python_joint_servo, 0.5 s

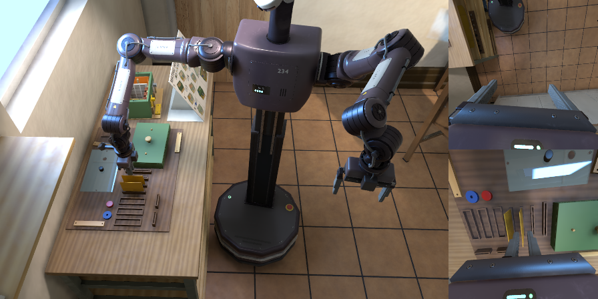R joints 68 91 -100 93 -57 -1 -9, 327 -535 991, 0 0 -100, -98 -18 0, 17. L joints 145 23 -146 73 -84 54 117, 544 285 1405, 0 0 -100, 0 100 0, 110. Torso joints 938. Base. Camera 1158 49 2266, -62 -13 -77, -21 98 -1
right.servo_j([1.184, 1.588, -1.752, 1.624, -1.000, -0.025, -0.150])
right.gripper.move(0.017)
left.servo_j([2.534, 0.402, -2.542, 1.276, -1.471, 0.939, 2.045])
left.gripper.move(0.110)
torso.move(0.938)
base.move(0.000, 0.000, 0.000)

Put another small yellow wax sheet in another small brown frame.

right.servo_j([1.119, 1.526, -1.791, 1.562, -0.894, -0.017, -0.153])
left.servo_j([2.535, 0.403, -2.541, 1.277, -1.471, 0.938, 2.046])
